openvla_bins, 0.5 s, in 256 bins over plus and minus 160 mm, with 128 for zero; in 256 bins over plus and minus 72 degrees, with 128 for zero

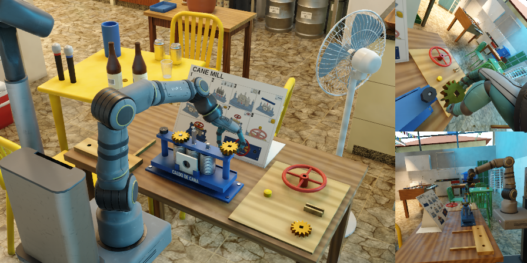R 101 47 1427, 1 85 52, 96 15 -26, 45, tips 13 9 105, 18 67 105, 4 66 105. Base. Camera 985, 0 -85 -52

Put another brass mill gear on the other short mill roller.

90 118 176 128 122 124 94 128 128 128 128 128 128 128 128 128 128 128 128
